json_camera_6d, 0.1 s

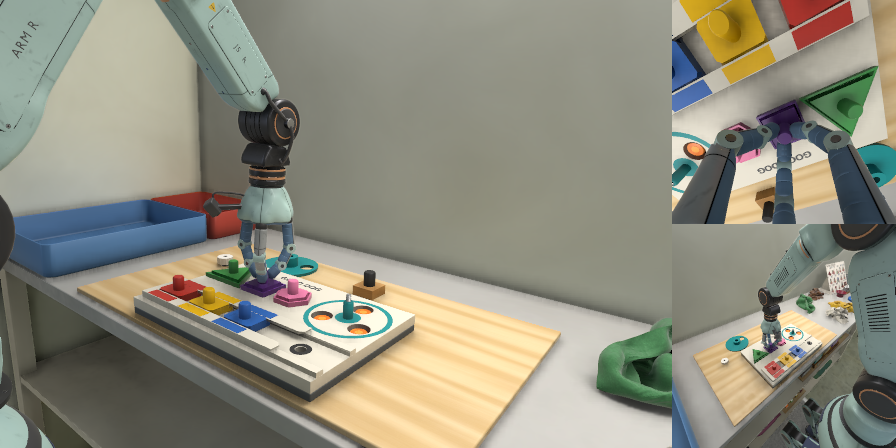R -123 81 826, -7 97 23, 4 -23 97, 13, tips 0 -14 147, 13 9 147, -11 7 146. Base. Camera 1130, 3 -97 -24
{"arm": {"position": [-0.123, 0.081, 0.826], "rotation": [-0.997, -0.074, 0.023, 0.040, -0.228, 0.973], "gripper": 0.013, "thumb": [0.000, -0.014, 0.147], "index": [0.013, 0.009, 0.147], "middle": [-0.011, 0.007, 0.146]}, "base": [0.000, 0.000, 0.000]}

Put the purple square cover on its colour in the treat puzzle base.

{"arm": {"position": [-0.123, 0.082, 0.826], "rotation": [-0.997, -0.077, 0.024, 0.041, -0.228, 0.973], "gripper": 0.007, "thumb": [0.000, -0.014, 0.146], "index": [0.012, 0.009, 0.147], "middle": [-0.010, 0.007, 0.146]}, "base": [0.000, 0.000, 0.000]}
